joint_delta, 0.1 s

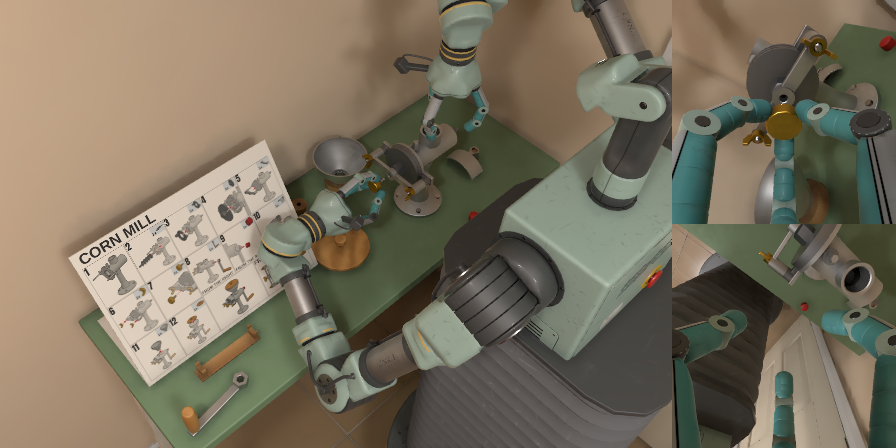R joints 118 24 -91 116 -97 107 -40, 370 -59 339, 0 0 -100, 13 -99 0, 68, tips 0 -42 146, 37 21 146, -36 21 147. L joints 21 21 -15 96 -97 89 146, 451 36 160, -2 -100 -2, -87 3 -49, 23, tips 0 19 145, 17 -10 145, -18 -10 145. Torso joints 383. Base. Camera -194 713 1227, 46 -41 -79, -66 -75 0

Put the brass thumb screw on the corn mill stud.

R500500500500500500500499t500500500i500500500m500500499 L502496496498499499497485t500482491i478514486m522514486
